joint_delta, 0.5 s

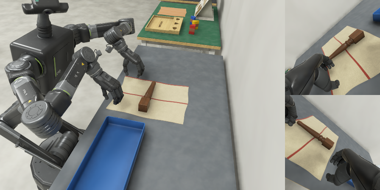R joints 98 45 -70 134 65 -102 83, 420 -136 70, 0 0 -100, 100 -2 0, 36, tips 15 21 125, 21 72 125, 4 72 126, -12 73 122, -28 75 109. L joints 101 38 -77 127 62 -97 82, 451 92 64, 1 0 -100, -100 4 -1, 46, tips 15 -16 124, 20 -78 126, 4 -78 126, -13 -78 122, -28 -80 109. Torso joints 192. Base. Camera 723 -878 690, -17 78 -60, 97 24 3

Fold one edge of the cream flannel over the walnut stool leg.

R531444432490482510566499t500500500i500500500m500500500r500501500l500500500 L494551508566511489520501t500500500i500500500l500500500 B500500500
